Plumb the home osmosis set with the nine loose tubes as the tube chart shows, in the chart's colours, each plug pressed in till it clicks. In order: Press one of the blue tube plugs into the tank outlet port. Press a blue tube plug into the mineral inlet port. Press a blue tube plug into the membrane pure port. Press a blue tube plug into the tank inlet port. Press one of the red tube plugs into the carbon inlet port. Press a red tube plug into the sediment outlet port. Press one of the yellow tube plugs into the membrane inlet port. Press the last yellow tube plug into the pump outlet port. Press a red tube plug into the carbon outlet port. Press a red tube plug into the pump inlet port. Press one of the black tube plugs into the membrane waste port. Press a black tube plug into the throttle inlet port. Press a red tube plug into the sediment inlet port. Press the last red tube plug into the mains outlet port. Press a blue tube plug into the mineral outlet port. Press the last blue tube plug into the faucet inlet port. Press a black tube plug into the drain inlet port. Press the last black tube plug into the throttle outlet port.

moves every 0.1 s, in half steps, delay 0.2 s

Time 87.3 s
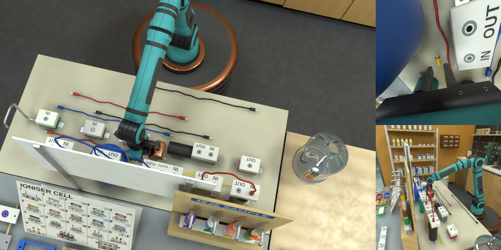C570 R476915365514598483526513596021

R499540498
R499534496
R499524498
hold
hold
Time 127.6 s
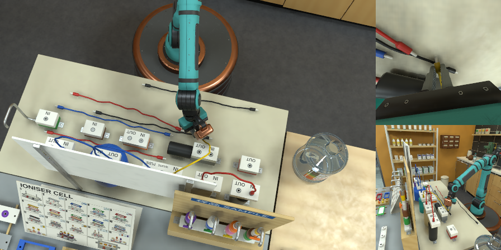C570 R531921392520593469584500554013

R493414507469500478500
R499414494464498475500
R503420485460498474500
R505428477457498475500
R505434470456500476500
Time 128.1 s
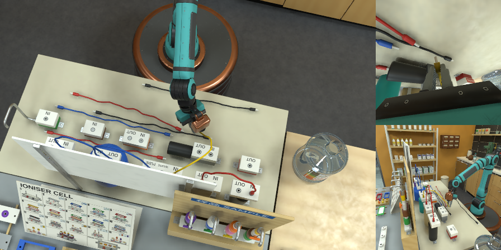C570 R530907393531584455584499555013

R505438463453502476500
R506444458455502477500
R507448449455504477500
R506450439456506476500
R506456425459510475500
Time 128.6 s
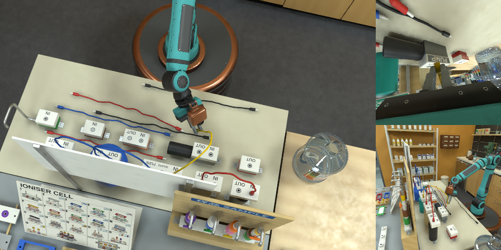C570 R532895386543560433584501555013

R504468415463514476500
R505492420472514480500
R503514437480512486500
R502518460489508491500
R501512482
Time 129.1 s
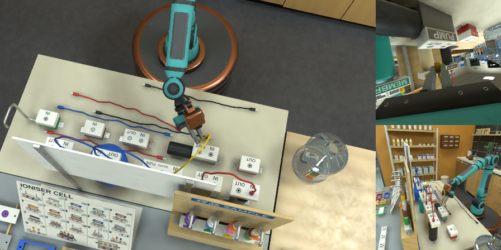C570 R533889371545535418588501548013

hold
hold
hold
hold
hold
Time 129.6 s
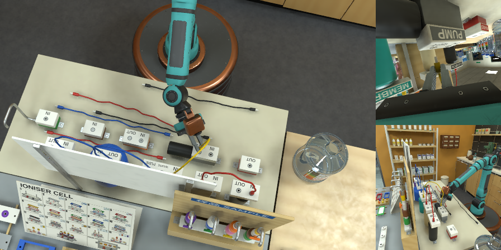C570 R533891368544531416589500546013

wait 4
R499508502
R499518502501502498500
R499526502
R502526501
R501524503500500500500
R501524503
R499524502
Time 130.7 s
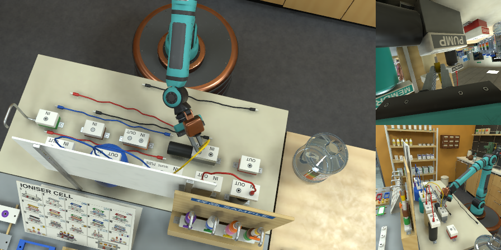C570 R533895368543531415589500545013

R499526502
R501528503
R501526503
hold
hold
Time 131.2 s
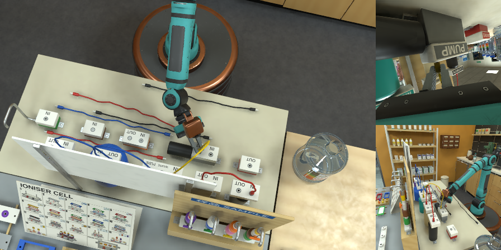C570 R533899368543530415589500545013

hold
R502516501
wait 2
R502508501
R502502501
hold
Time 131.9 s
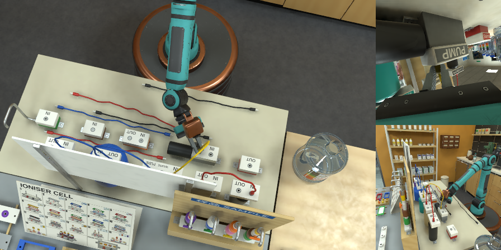C570 R533900368543529415589500545013

R501500503
hold
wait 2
R501496503502500501509
R501492503502500501514
hold
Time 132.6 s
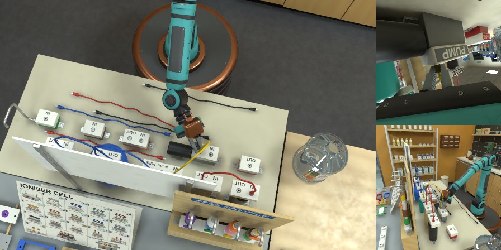C570 R533900368543531415589500545013

hold
hold
R499496502
hold
hold
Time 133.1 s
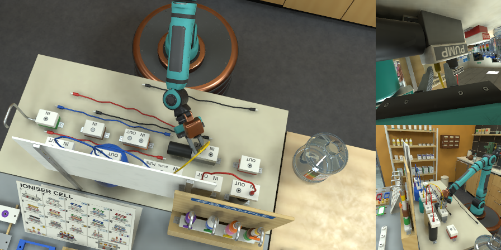C570 R533899368543532415589500545027

R485484521504504497500
R468472540509512496500
R445466555516520490500
R429470555522528486500
R422484542526532481500
R422494529528536479500
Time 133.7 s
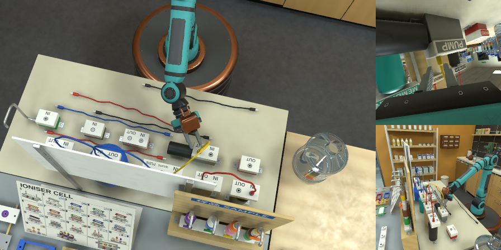C570 R526895374537536415592493538027

R430502518529536478500
R436506510530536477500
R445508508530534478500
R450510505531534477500
R455510505529534475500
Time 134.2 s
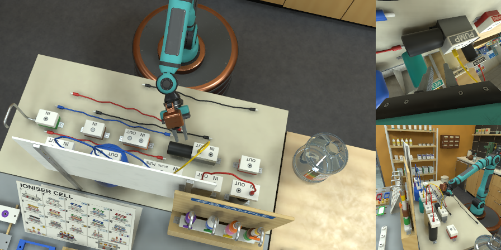C570 R512895378524548416596473512027

R458508505530536476500
R460508504528536476500
R464508502529536476500
R466508500527536475500
R469508500528536474500
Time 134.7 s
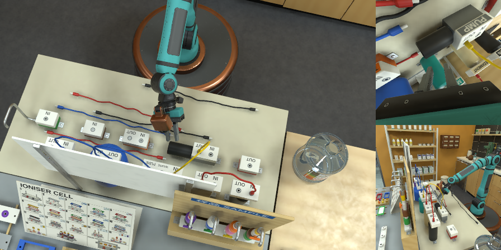C570 R505897379515560422590459486027

R471510501527536476500
R473510501528536476500
R474510500527536477500
R476508497527538477500
R477508498526538477500
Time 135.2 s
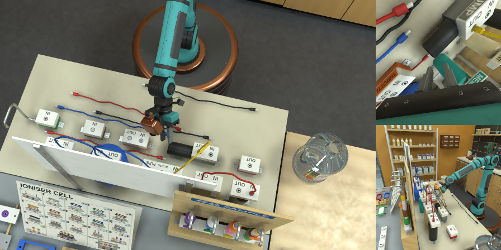C570 R498900378508573433574450454027

R480508497526538478500
R480508496527538479500
R483508495528538480500
R485508493527538481500
R486510492528540481500
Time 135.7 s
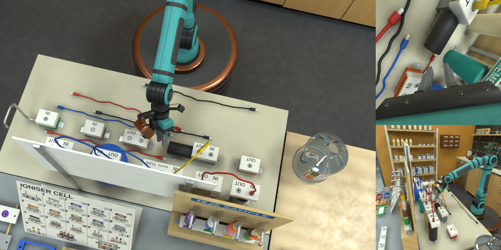C570 R494902377504583444553451431027

R488510493526540483500
R489510490526540484500
R492510488528540485500
R494508485528540486500
R498512485528540487500
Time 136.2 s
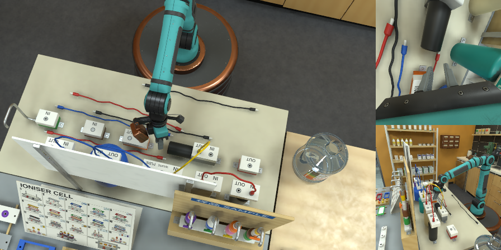C570 R492904375502591459526460412027

R501514484528540489500
R502520480527540489500
R505528478529540492500
R504542478526538494500
R505550482524534494500
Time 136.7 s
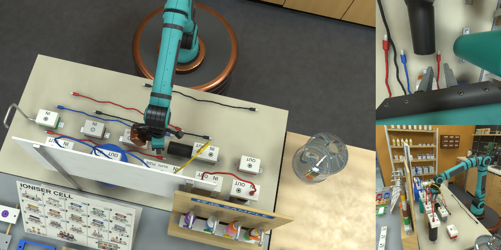C570 R492907372502597477497477403027

R503542490516524496500
hold
hold
hold
hold
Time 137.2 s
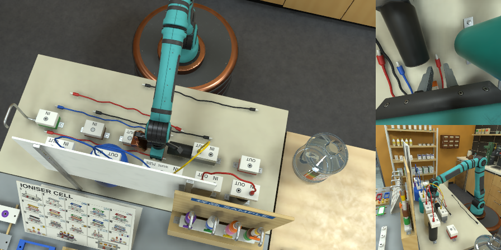C570 R492915369501599489478490403027

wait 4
R498512500506500501494
R496526499510500500500
R495540497
R495542497506500499500
R498534500
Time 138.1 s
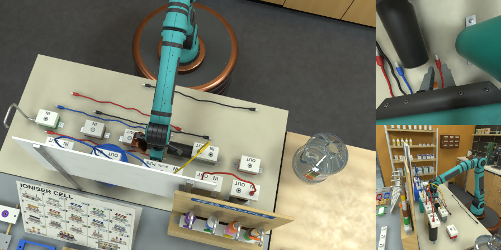C570 R492918368501600492478493403021

R498524502
hold
hold
hold
R500498500500500500479
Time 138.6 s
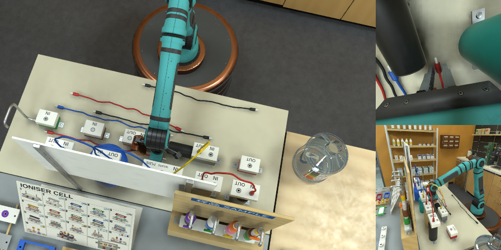C570 R492924368502600494478495403021

hold
hold
hold
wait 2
R495474507487498507500
R491450512476496514500
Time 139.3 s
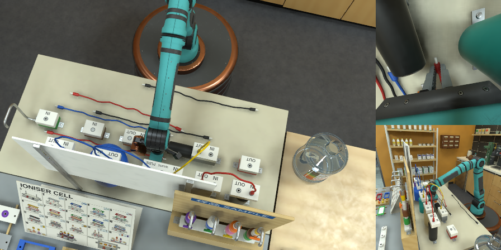C570 R492924368502600494478495403013

R485424524464494521500
R479414533460494523500
R475408538456494525500
R474406544456496527500
R476404547456498528500
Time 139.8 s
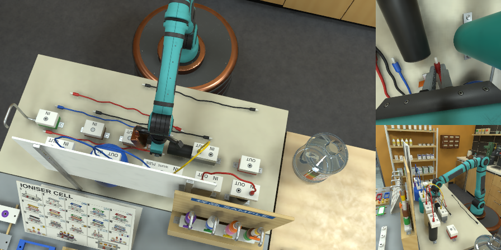C570 R489912372491596473483472405013

R480402550456498527500
R485398551458500529500
R491396552458500530500
R500394550457502531500
R507394550459502530500
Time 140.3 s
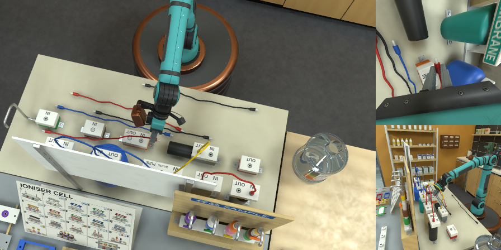C570 R485895380476583449491446416013

R517390549458504531500
R524388549459506532500
R532388548460508532500
R539386547461508533500
R547386546461510533500
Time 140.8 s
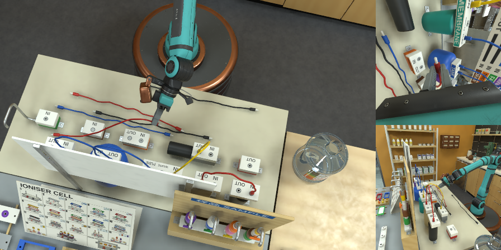C570 R488871391457556429505423437013

R555384545463512536500
R565384545463514536500
R575384544466514537500
R586388545466516537500
R595392543469518539500
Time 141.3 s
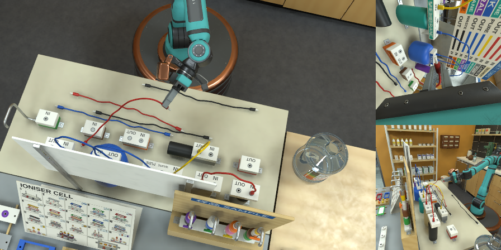C570 R499849399441525423520413456013

R606402540474518538500
R614412537478520538500
R624426534481520540500
R631440531487522541500
R639462524494522539500
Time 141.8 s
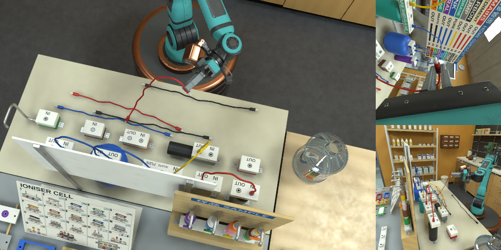C570 R517832407430498428536413467013

R643480517500520540500
R644502503509518540500
R641520490516516540500
R633536468521514539500
R622548448528510537500
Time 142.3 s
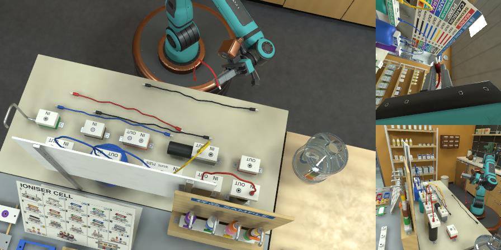C570 R547827410425476438555426462013

R606560425531506534500
R589564408535502531500
R566566392536498528500
R548562379537496525500
R531560371536494520500
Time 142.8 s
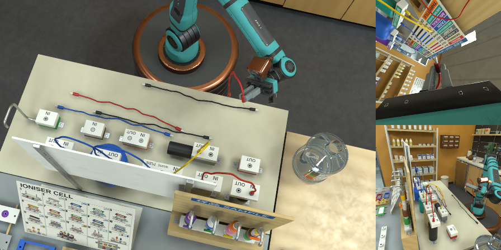C570 R567836397428472436567448447013

R516556367534492517500
R503552364531492513500
R495546363530492512500
R488544361529492510500
R483542360527490509500
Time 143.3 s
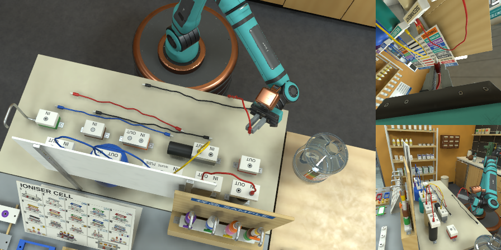C570 R572848371434479428575470441013

R478540359527490509500
R476540362529488508500
R475540368529488505500
R474540379529488506500
R478538399529488506500
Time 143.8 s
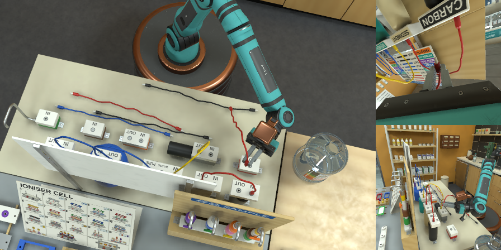C570 R569857343439489421579487441013

R480538421530488503500
R486526451521490502500
R490512475513494501500
hold
R497498499
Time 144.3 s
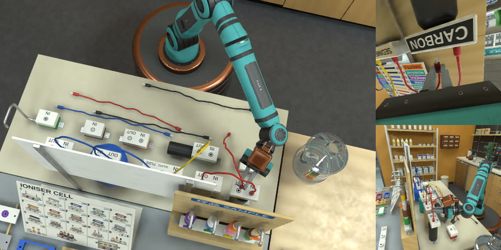C570 R566865325446503416584500446013

hold
hold
hold
hold
hold
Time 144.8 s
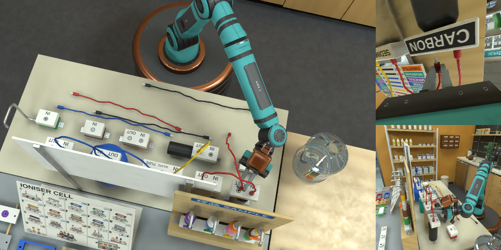C570 R565865324446503416584500446013

hold
hold
hold
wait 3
R499496503
hold
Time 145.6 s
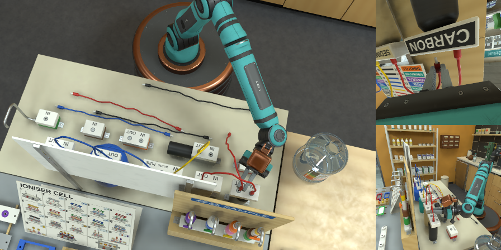C570 R565865324446503416584500446013

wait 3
R498506504498500501500
R498514504
R498520504
R498522504497502499500
R498522504
R499524503
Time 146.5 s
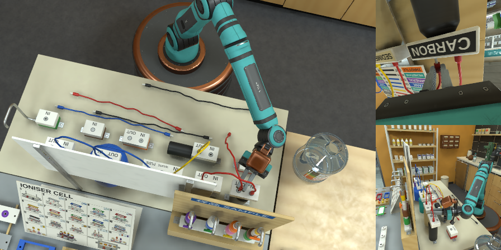C570 R565867324446502416584500446013

R499524503500500500500
R499524503
R499526503
R499526503
hold
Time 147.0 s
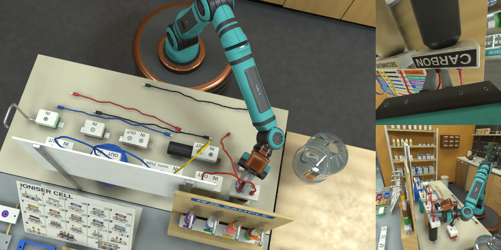C570 R565872324446501416584500446013

hold
hold
hold
hold
R499506503
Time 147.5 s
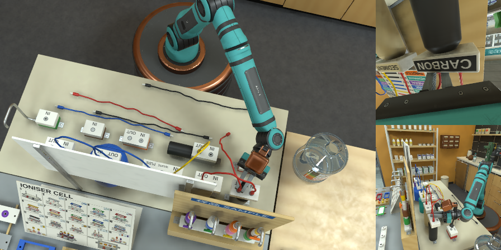C570 R565873324446500416584499446013

R499502503
R499500503
hold
hold
R499496503500500500509
R499492503500500500514
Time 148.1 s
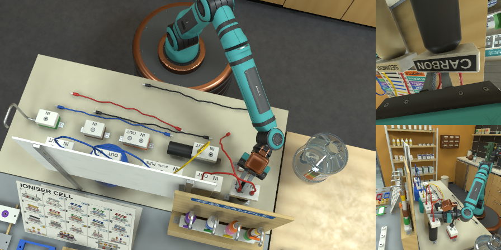C570 R565873324446501416584500446013

R499490503
hold
hold
hold
hold
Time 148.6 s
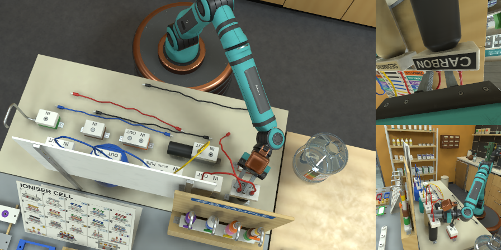C570 R565872324446502416584500446027

R510490527503502498500
R523484554509504496500
R529482591519510492500
R523488614527516490500
R509504627534522486500
R498520629540524487500
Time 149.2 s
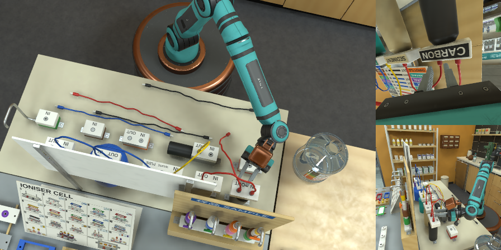C570 R569871335442510419581502442027

R490534630543526487500
R489542630544526488500
R488548631546526489500
R489554634547526490500
R490560634547526491500
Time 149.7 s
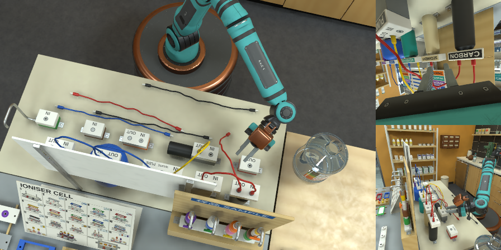C570 R568877360432535436572513431027

R491562637547526490500
R493568639546526492500
R493572639546526491500
R489576631545526491500
R485578618542524491500
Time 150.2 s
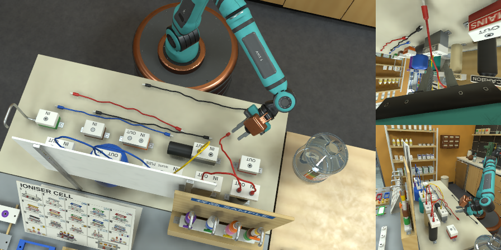C570 R566889384426554459562529427027

R473574584535522492500
R466566550528518494500
R470546522518512496500
R481524508
hold
